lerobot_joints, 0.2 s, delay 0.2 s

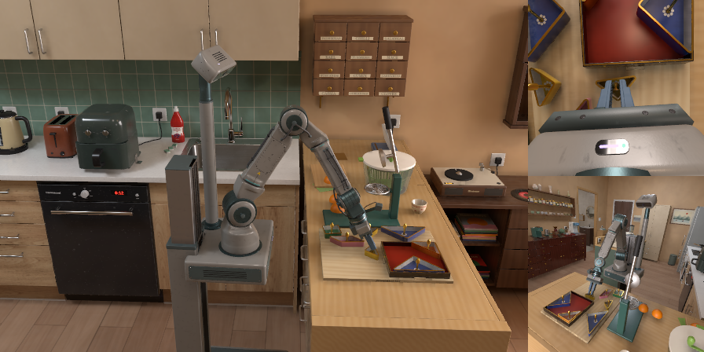R joints -19 26 -16 126 77 6 106, 560 42 56, 46 3 -89, 8 -100 0, 13. Torso joints 545. Base. Camera 319 -1724 1108, -9 91 -40, 100 9 -1
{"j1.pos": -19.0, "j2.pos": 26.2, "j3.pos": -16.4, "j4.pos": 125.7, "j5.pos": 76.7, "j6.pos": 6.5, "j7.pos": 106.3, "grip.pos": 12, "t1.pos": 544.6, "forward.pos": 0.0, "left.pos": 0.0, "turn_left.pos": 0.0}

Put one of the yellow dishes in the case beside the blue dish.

{"j1.pos": -27.2, "j2.pos": 25.2, "j3.pos": -26.0, "j4.pos": 125.2, "j5.pos": 68.1, "j6.pos": 10.6, "j7.pos": 116.2, "grip.pos": 0, "t1.pos": 544.7, "forward.pos": 0.1, "left.pos": 0.0, "turn_left.pos": 0.0}
